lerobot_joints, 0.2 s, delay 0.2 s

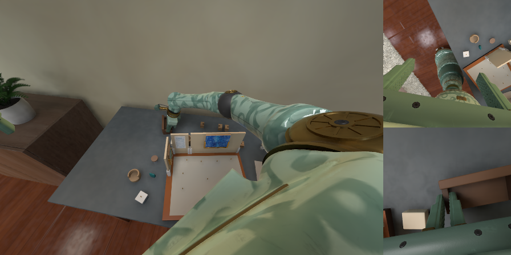R joints 63 33 -79 47 108 -64 -32, 584 -287 43, 17 27 -95, 84 -54 0, 10. L joints 134 33 -110 97 158 -109 94, 435 152 471, 0 0 -100, 0 -100 0, 110. Torso joints 414. Base. Head -41 49. Camera 101 -51 649, 50 -43 -75, -65 -76 0
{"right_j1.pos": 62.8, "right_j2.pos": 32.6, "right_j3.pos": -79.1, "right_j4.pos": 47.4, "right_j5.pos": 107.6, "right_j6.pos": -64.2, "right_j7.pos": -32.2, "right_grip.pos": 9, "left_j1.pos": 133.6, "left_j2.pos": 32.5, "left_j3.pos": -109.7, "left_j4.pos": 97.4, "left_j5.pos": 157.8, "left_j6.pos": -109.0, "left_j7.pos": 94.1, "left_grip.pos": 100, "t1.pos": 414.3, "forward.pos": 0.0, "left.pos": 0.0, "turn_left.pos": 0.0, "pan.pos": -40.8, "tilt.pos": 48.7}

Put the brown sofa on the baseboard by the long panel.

{"right_j1.pos": 68.3, "right_j2.pos": 38.8, "right_j3.pos": -82.5, "right_j4.pos": 59.8, "right_j5.pos": 107.9, "right_j6.pos": -67.6, "right_j7.pos": -21.8, "right_grip.pos": 0, "left_j1.pos": 133.6, "left_j2.pos": 32.6, "left_j3.pos": -109.7, "left_j4.pos": 97.5, "left_j5.pos": 157.8, "left_j6.pos": -109.0, "left_j7.pos": 94.1, "left_grip.pos": 100, "t1.pos": 414.3, "forward.pos": 0.0, "left.pos": 0.0, "turn_left.pos": 0.0, "pan.pos": -40.7, "tilt.pos": 48.7}
